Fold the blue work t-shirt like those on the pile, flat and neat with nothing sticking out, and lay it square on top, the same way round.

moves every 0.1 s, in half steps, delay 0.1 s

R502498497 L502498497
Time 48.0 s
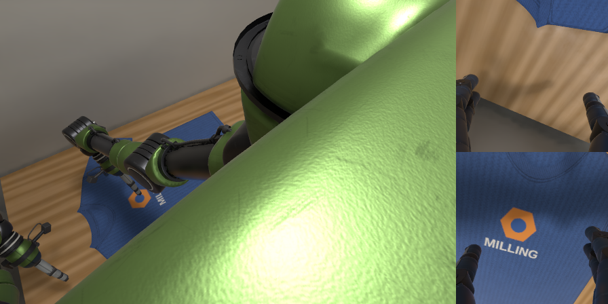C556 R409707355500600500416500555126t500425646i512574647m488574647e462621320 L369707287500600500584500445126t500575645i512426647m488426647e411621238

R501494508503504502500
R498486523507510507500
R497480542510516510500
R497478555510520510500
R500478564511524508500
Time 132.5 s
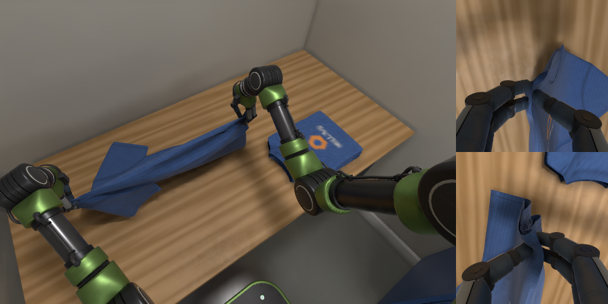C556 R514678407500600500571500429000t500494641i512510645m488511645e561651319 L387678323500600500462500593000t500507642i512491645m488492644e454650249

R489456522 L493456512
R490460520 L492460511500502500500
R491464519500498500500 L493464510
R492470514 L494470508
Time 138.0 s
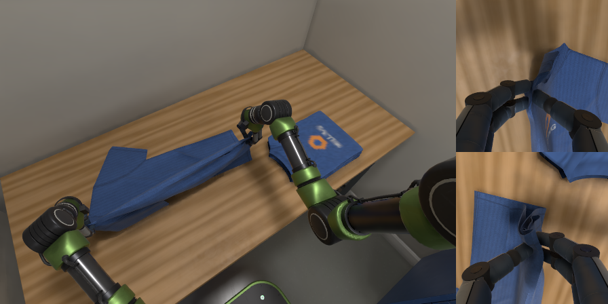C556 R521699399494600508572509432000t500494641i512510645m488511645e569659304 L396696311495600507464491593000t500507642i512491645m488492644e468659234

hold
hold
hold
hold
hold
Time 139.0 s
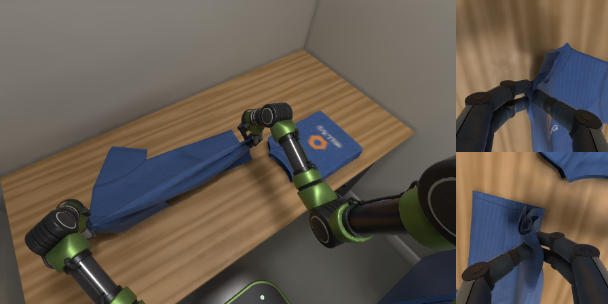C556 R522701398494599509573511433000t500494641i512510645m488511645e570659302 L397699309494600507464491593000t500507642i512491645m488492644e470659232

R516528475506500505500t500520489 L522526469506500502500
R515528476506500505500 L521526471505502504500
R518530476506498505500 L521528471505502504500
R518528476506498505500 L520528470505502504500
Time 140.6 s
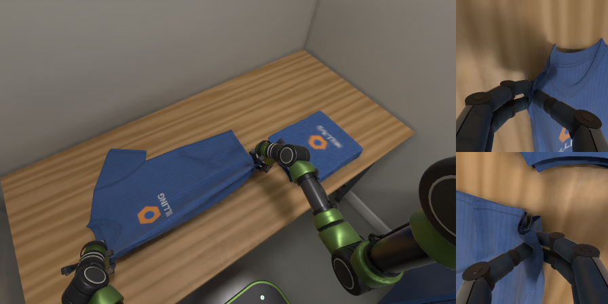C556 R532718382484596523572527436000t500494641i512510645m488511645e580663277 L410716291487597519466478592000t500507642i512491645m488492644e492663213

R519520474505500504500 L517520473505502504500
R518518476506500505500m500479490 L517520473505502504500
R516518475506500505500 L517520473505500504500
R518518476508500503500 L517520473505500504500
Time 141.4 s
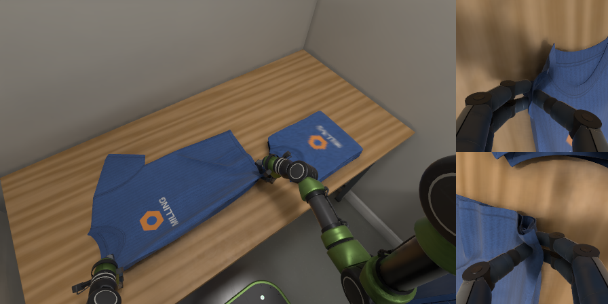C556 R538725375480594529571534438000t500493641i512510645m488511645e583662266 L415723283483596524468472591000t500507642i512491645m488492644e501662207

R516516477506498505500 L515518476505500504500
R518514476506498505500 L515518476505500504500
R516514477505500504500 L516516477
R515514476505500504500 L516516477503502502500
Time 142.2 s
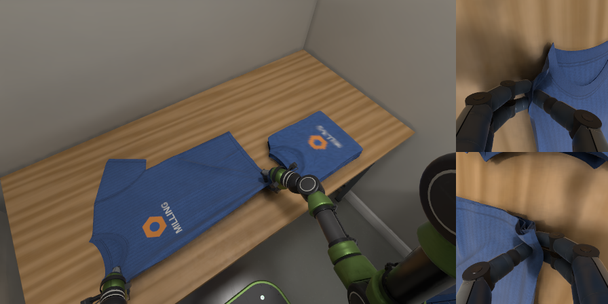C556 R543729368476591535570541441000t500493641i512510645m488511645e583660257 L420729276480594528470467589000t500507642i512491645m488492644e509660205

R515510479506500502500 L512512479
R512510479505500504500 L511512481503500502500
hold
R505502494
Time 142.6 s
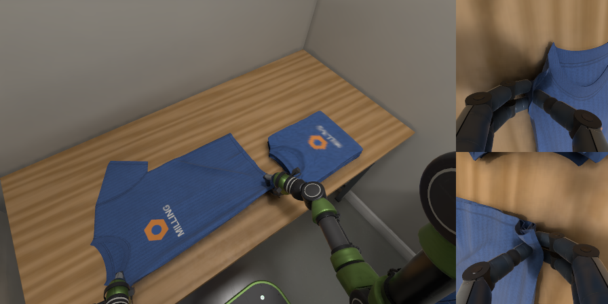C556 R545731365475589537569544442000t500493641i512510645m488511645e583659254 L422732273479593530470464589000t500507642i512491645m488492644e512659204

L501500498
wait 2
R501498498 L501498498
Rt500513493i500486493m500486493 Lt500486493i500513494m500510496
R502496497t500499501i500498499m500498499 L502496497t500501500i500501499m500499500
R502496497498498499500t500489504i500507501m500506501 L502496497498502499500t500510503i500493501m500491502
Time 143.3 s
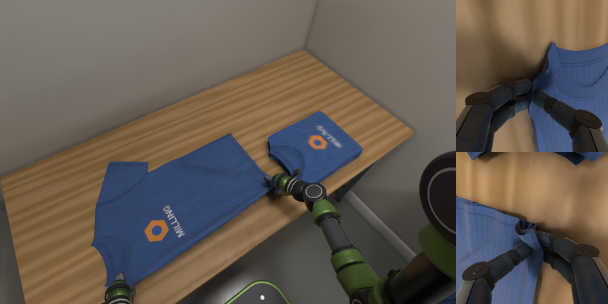C556 R545731364474589537569544442000t500493641i512510645m488511645e583659253 L422732273479593530470464588000t500507642i512491645m488492644e513659204

R504496495t500485504i500511501m500510501 Lt500515504i500488502m500487503
R502496497497500498500t500487503i500509501m500508501 Li500490502m500490502
R502496497t500490501i500509501m500508501 L501498498498500499500t500510501i500491501m500491501
R501498496t500496500i500504500m500504500 L501496498497500498500t500504500i500496500m500496500
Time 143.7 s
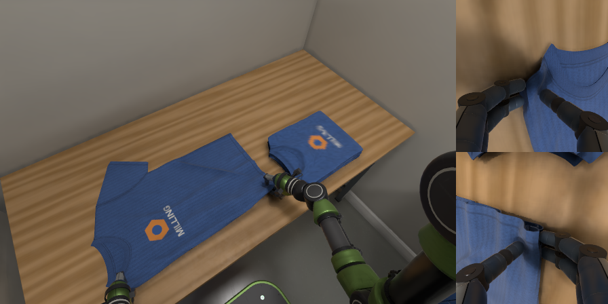C556 R545731364475590536570543443022t500480645i512519646m488519646e583659253 L422731273479593530471465589021t500520645i512482646m488482647e513659204

R502498494498500499500t500495500i500505500m500506500 L502496497495500496500t500505500i500494500m500494500
R505498494497500498500i500504500 L502496497495500496500t500503500m500496500
R505496494t500496500i500505500m500505500 L504496495495500496500t500505500i500495500m500495500
R505496494495500496500t500497500i500504500m500504500 L504496495495500496500i500496500
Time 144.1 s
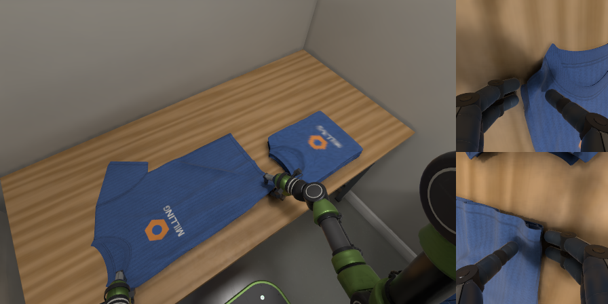C556 R546731363476590535570542442034t500474646i512524646m488525647e583659252 L423731272481594528470467590034t500526646i512476647m488475647e512659204

R506496492495500496500t500497500i500503500m500503500 L502496494494500495500t500503500i500496500m500497500
R508498489492498494500t500497500i500503500m500503500 L503498492492500494500t500502500i500497500m500497500
R511498485490498493500 L504496491492502494500t500502500
R512498484489498492500t500497500i500503500m500503500 L507496490489502495500m500498500
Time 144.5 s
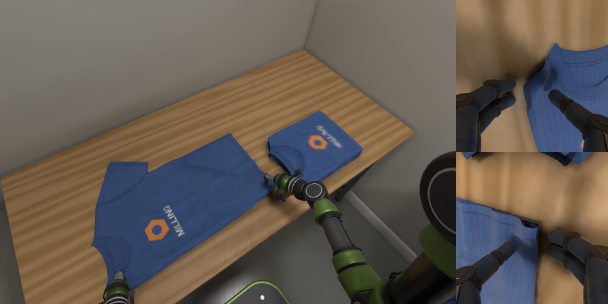C556 R547730362478592533571538441042t500470646i512529647m488529647e583659252 L423731271483595525469471591041t500530646i512471647m488472647e512659204

R511496481489498492500t500498500 L507496490489502495500i500499500
R513496482487498491500t500497500i500503500m500503500 L507494490489502495500
R513494482485498489500 L506494492490502493500
R511492485487498488500t500496500i500504500m500504500 L505490494492500494500
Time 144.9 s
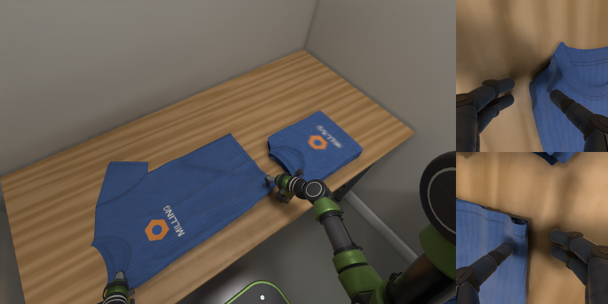C556 R549730359482595526573531439047t500467646i512531647m488532647e583659251 L424730270487597519470478593044t500531646i512470647m488470647e511659204

R511488485485498489500 L504488495490500493500
R509484487485498489500t500496500i500504500m500504500 L504484495490500493500
R510478490485498489500t500497500i500504500m500504500 L502480497490500493500
R507476493485498489500t500496500i500504500m500504500 L502476497492500494500
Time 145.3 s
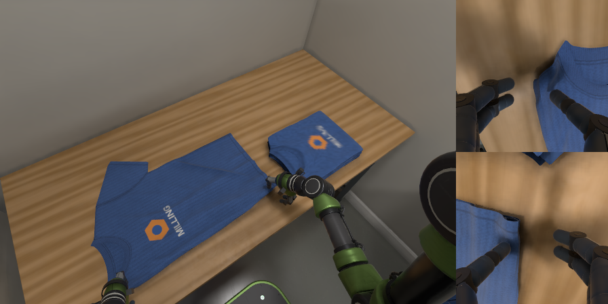C556 R551728356487598518576521438055t500463646i512535646m488535647e583659252 L425728269490599514469484594044t500531646i512470647m488470647e510660204

R503472500487498491500t500496500i500504500m500504500 L499472502492500494500
R499470504489500492500t500496500i500504500m500504500 L496470505492500494500
R495466514490502493500t500496500i500504500m500504500 L491466513494498495500
R494462522490502493500t500496500i500504500m500504500 L486462519494498495500
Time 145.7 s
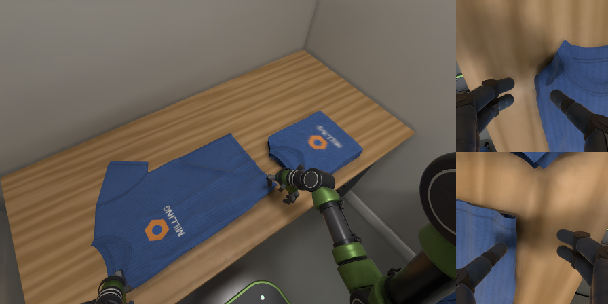C556 R551724356493599511577512438064t500459646i512540646m488540647e584660254 L425724269494599509469489594044t500531646i512470647m488470647e508660204

R489456532492502494500t500496500i500505500m500505500 L481456526494498495500
R487456535494502495500t500497500 L480456527494498495500
R488468526495502496500 L486468522
L495482511
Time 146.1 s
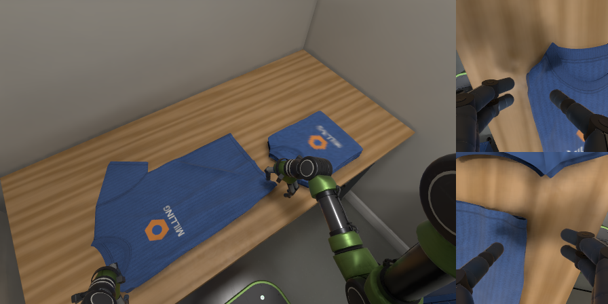C556 R550718360497600506577506436073t500455646i512545647m488545647e583661261 L422718273496600505467494594044t500531646i512470647m488470647e503661207

hold
R501496498 L501496498
hold
hold
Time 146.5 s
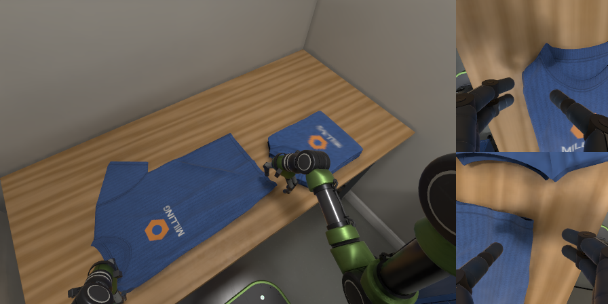C556 R549716362498600505576505436075t500454646i512545646m488545647e583662264 L421715274497600504467495594044t500531646i512470647m488470647e501662208

R492498511t500499500 L491498513
R481496526497502500500i500501500m500501500 L481496526498500499500
R471494540 L472494542
R468494548496504499500t500498500i500502500 L468496548497498498500
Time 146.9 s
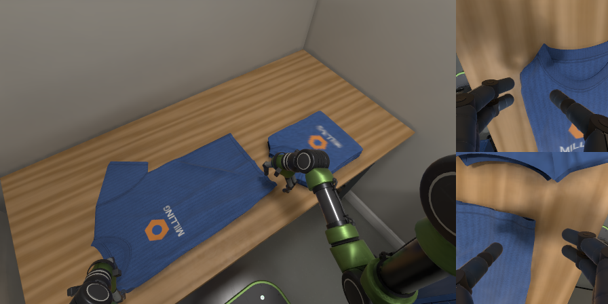C556 R548715363497600504576505436075t500453646i512545647m488546647e582662266 L420715276497600504467495594044t500531646i512470647m488470647e499662209

R463496555497504498500i500501500m500501500 L463496555496498499500
R460496558497504498500i500501500m500502500 L462496559497498498500
R457494563497504498500i500501500 L459494564497498498500
R456494564497504498500t500499500i500502500 L456494567
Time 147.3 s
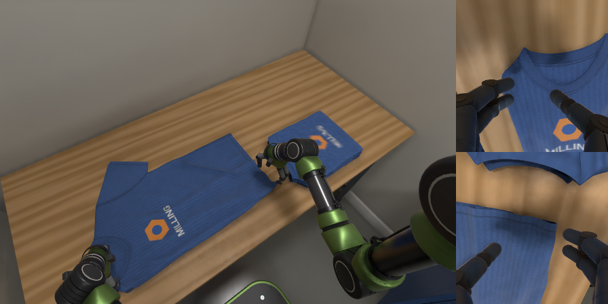C556 R542715372499600502575502434078t500452646i512547647m488547647e580663276 L414715285498600502466498594044t500531646i512470647m488470647e490663215

R453496567498504499500 L453496567498498499500
R451498568498504499500t500498500m500501500 L454498570498498499500
R449498570500504500500t500499500 L454498570
R449498570500504500500t500499500i500501500m500502500 L454498570
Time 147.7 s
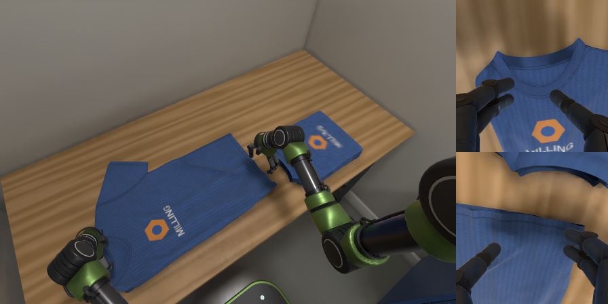C556 R534714383500600500573500432080t500451646i512548647m488548647e575662290 L406714296500600500465500594044t500531646i512470647m488470647e479662224

R452500569 L455500569
R453504567500504500500t500499500i500501500 L456504567500498500500
R455506566i500501500 L459508564
R455510561t500499500i500501500m500501500 L460510562502496501500
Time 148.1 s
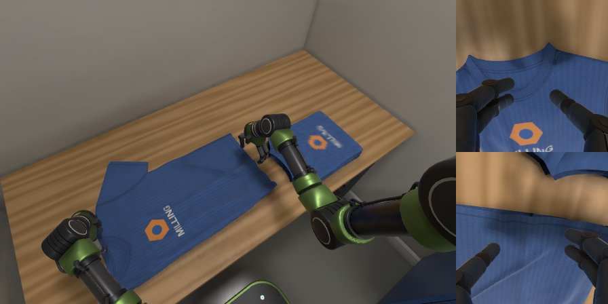C556 R525715395500600500572500431082t500450646i512549647m488549647e570659303 L399715308500600500465500594044t500531646i512470647m488470647e469659233

R458512558502502501500i500501500 L462512559
R460514555 L464514556
R464514550502502501500 L469514549502498501500
R467514545502502501500t500499500i500501500 L473514544
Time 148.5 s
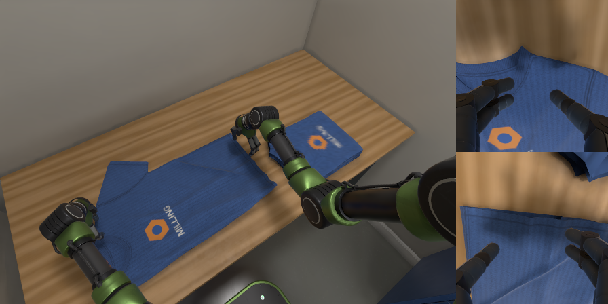C556 R518717406500600499571499430083t500449646i512549647m488550647e564655314 L392717318500600500463500593044t500531646i512470647m488470647e461655242

R472514539 L475514538500498500500
R475512534502502501500 L478512534
R485506521
L496502509
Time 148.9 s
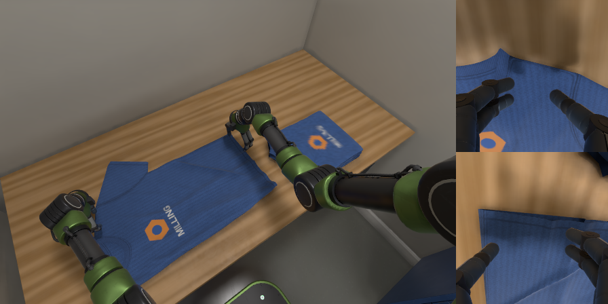C556 R513720413500600500570500429084t500449646i512550647m488550647e560650322 L387720326500600500462500593044t500531646i512470647m488470647e455650249

hold
R501498498 L501498498
R501498498
hold
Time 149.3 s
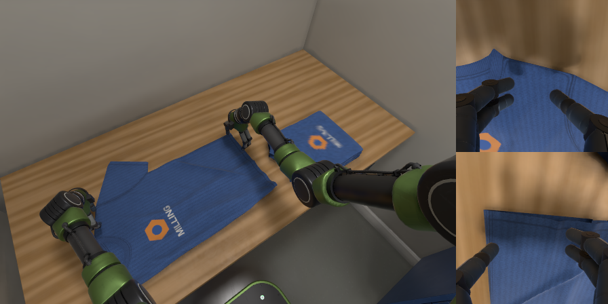C556 R511720414500600500570500429084t500449646i512550647m488550647e559649324 L386720327500600500462500593044t500531646i512470647m488470647e454649250

R498502499 L500502497
R498508499500502500500 L500506497500498500500
R500514497 L500514497
R501520496498504499500 L500518497
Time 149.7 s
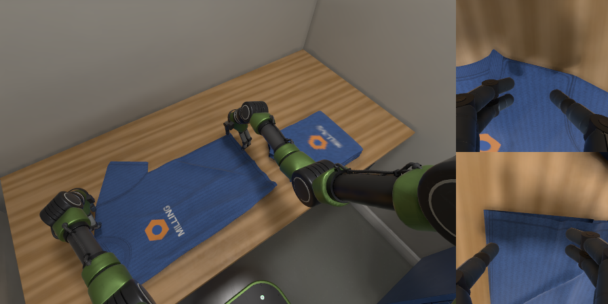C556 R511721415500600500570500428084t500449646i512550647m488550647e559648324 L386721327500600500462500592044t500531646i512470647m488470647e453649250

R499524494 L500524497499498502500
R498526496498504499500 L498526499
R498530496500504500500 L498528499498496499500
R498530496500506500500 L497530498
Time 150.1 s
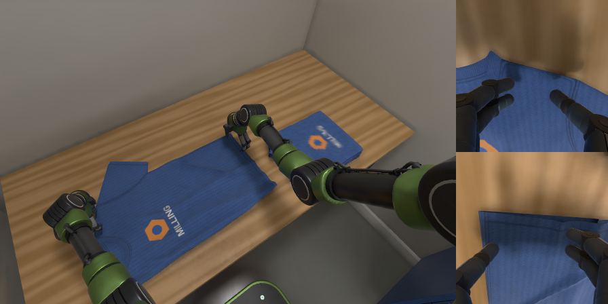C556 R511725414500600499568499427084t500449646i512550647m488550647e558648325 L386725327500600499461501592044t500531646i512470647m488470647e453648251

R498530496 L498530496498496499500
R498526496500504500500 L498528496
R498524496500504500500 L500522497
R498522496 L501520496500498500500
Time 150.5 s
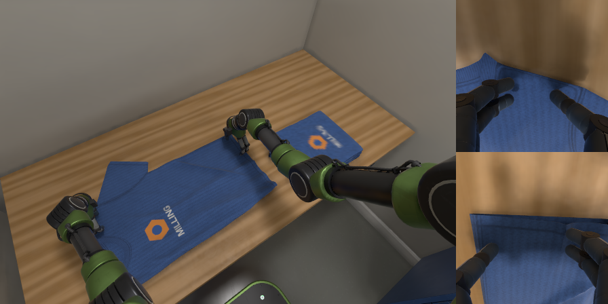C556 R510730414500600499566499425084t500449646i512550647m488550647e557646327 L385730327501600498459502591044t500531646i512470647m488470647e450646253

R500516497 L502514497
R500508497500502500500 L501508498
hold
hold
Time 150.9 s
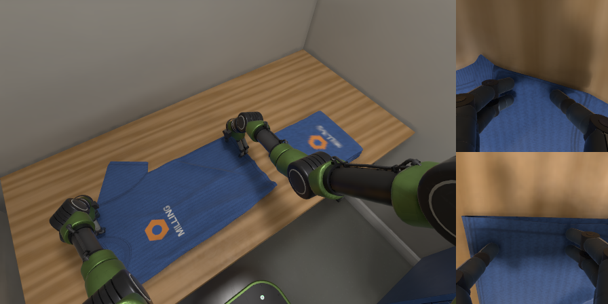C556 R510734414500600499565499424084t500449646i512550647m488550647e556645328 L385733326501600498458502591044t500531646i512470647m488470647e449645254

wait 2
R502500497 L502500497
R502504497 L502504497
R502506497 L502508497
R501508498 L501510498
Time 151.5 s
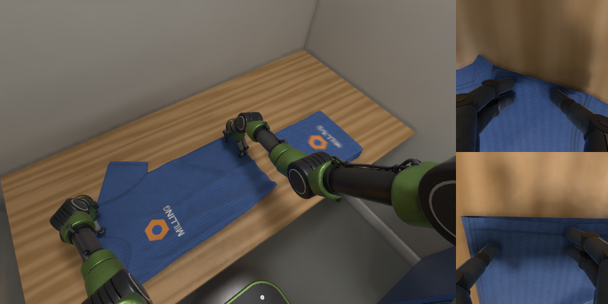C556 R510734414500600499565499424085t500449646i512550647m488550647e556645328 L385734327501600498458502591044t500531646i512470647m488470647e449645254

R502510497m500501500 L502512497
L502510497t500501500
R502508497
hold
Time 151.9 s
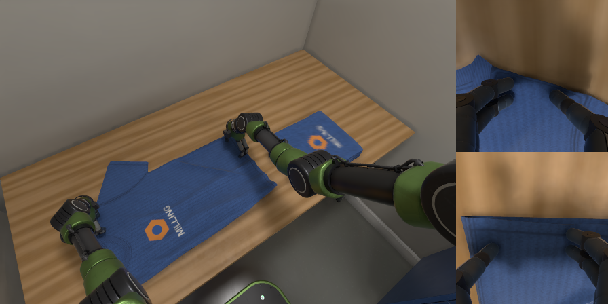C556 R510734414500600499565499424085t500449646i512550646m488550647e555644329 L385734327500600499458501591044t500531645i512469647m488469647e448644255

Rt500499500 L502508497t500502501
hold
Lm500501500
hold
Lt500503501
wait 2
Rt500503500i500497500m500498500 Li500501500
R504508495t500511500i500491500m500491500
R505508494t500522498i500483499m500483499 Lt500504501
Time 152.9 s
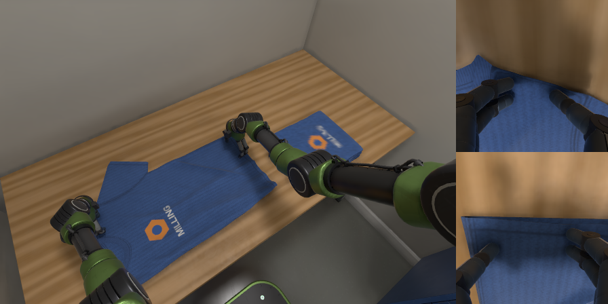C556 R510734414500600499565499424084t500449645i512550646m488550646e555644329 L385734327501600499458501591044t500531645i512469647m488469647e449644255

R507508490t500534494i500473497m500473497
Rt500530493i500475497m500475497
R507506490t500519495i500481497m500481497 Lm500502500
R505504494t500505499i500491499m500491499
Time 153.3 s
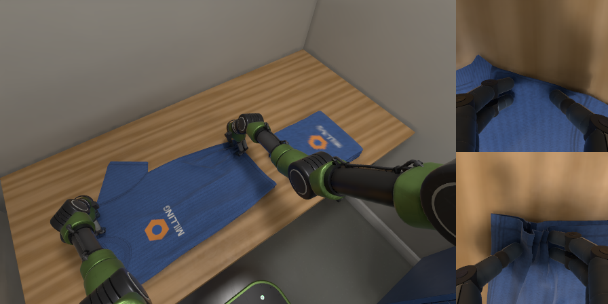C556 R511735413500600499565499424025t500483640i512524644m488525644e556645328 L385734327500600499458501591044t500531645i512469647m488469647e449644255

R505502494t500490504i500505502m500504502
R505502494t500483505i500511503m500511503 Lt500505501
R506502492t500476505i500520503m500519503
Rt500486504i500512503m500512503
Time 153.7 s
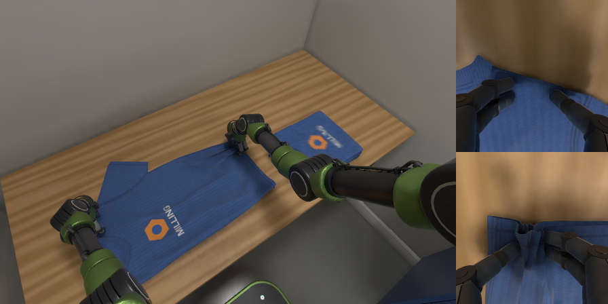C556 R511734412500600499565499424034t500474643i512525645m488525645e557646327 L385734327500600499458501591044t500531645i512470647m488470647e449644255

R507506490t500486502i500514502m500514502 Lm500501500
R507508490t500493501i500507501m500507501 L502508497
R507510490t500494501i500506501m500506501
R507510490t500503500i500498500m500498500
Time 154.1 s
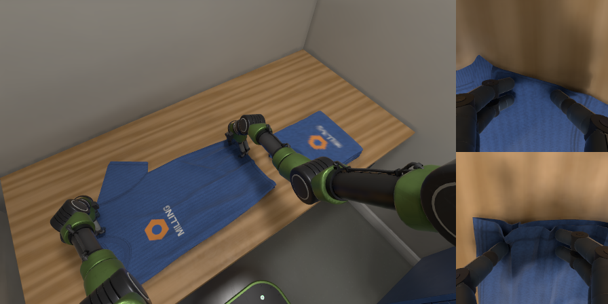C556 R512734412500600499565499424060t500461646i512537647m488537647e557647326 L385734327500600499458501591045t500532645i512470647m488470647e449644255

Rt500517496i500487498m500487498 Lm500500499
R507510490t500530491i500478495m500478495
R506508492t500533488i500474493m500473493 Lm500499500
R506506492t500524491i500478494m500478494
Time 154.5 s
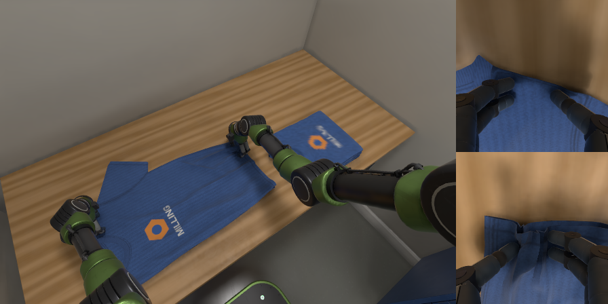C556 R513735410500600499565499424024t500481641i512523644m488523644e558648325 L385734327500600499458501591045t500532645i512470647m488470646e449644255

R505502494t500510498i500488498m500488498
R505502494t500501503i500495501m500496501 L505508494t500497500i500503500m500502500
R506502492t500494505i500503503m500503503 L507508490t500484496i500512497m500512498
R506504492t500486507i500510504m500510504 L507508488t500472490i500521494m500521494
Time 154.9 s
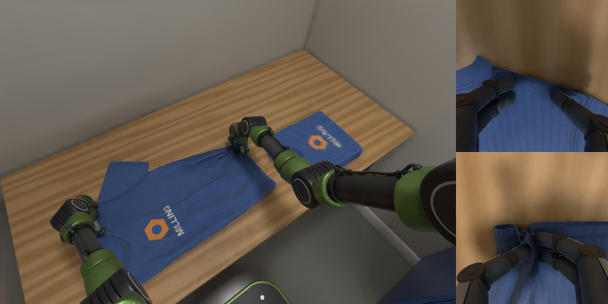C556 R513735410500600499565499424003t500492639i512512643m488511643e559649323 L385734327500600499458501591043t500531645i512471647m488470646e449644255

R507504490t500483506i500513504m500514504 L507508488t500469487i500524492m500524492
R507506490t500486505m500512504 L504504491t500478490i500520494m500519494
R508508489t500489503i500509503m500510503 L505502494t500492498i500511498m500510498
R508510489498500499500t500499501i500501501m500501501 L505504494t500497501i500506499m500506500
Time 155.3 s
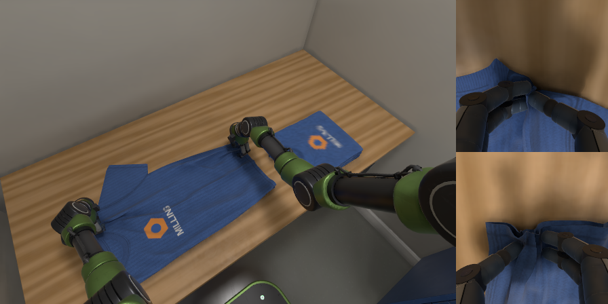C556 R514734409500600499565499424025t500479644i512521646m488520646e559650322 L385735325501600499458502591000t500504636i512491641m488490641e449645254

R508510489t500507498i500494499m500494499 L505508494t500503504i500500501m500499502
R507510490t500517494i500487496m500487496 L506512492t500511507i500493504m500493504
R507508490t500526489i500481493m500481493 Lt500514506i500490504m500490504
R506506492t500524488i500480492m500480492 L505512489t500510505i500492504m500492504
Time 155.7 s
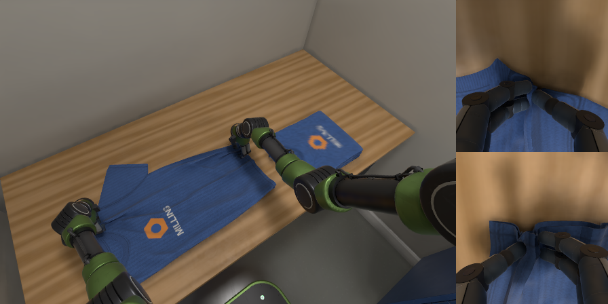C556 R515735408500600499565499424008t500488641i512514644m488513644e560650321 L386735325500600499458501591002t500509641i512491643m488490643e450646254

R505504494t500517492i500485495m500485495 L507514488t500509504i500492504m500492504
R505506494t500518491i500484494m500485494 L508512486t500503502i500497502m500496502
R506508492t500519490m500485494 L509512484t500490496i500507498m500507498
R506508492t500520489i500484493m500484493 Lt500479489i500516493m500516494
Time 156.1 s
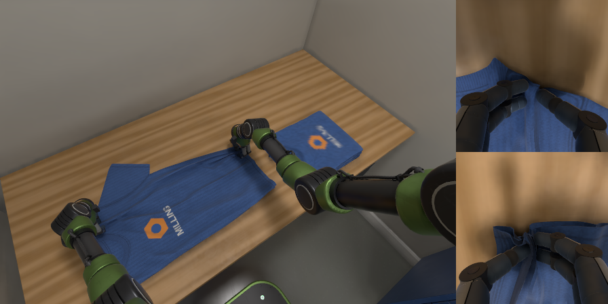C556 R515735407500600499565499424002t500491641i512510643m488509643e560651320 L386734324500600499458501591010t500514644i512487645m488487645e451646253

R507508490 L508510486t500476486i500519491m500518492
R507508490 Lt500481490m500515494
L506506492t500482490i500515494
R506510492 L506508492
